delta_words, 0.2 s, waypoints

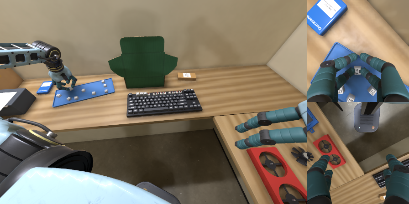R 235 219 70, 0 100 0, -91 0 42, 112, tips 19 -66 131, 19 66 131, -19 66 131, -19 -66 131. L -472 439 487, -25 95 19, 61 0 79, 3, tips 19 11 130, 19 -8 129, -19 -14 130, -19 13 131. Base. Camera 1475, 0 77 64, 100 0 0

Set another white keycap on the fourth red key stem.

R right 0 tipaway 0t500500500i500500500m500500500r500500500 L right 16 up 39 near 6 tipnear 1 close 1t500500500i500500500m500505498r500495498 B500500500
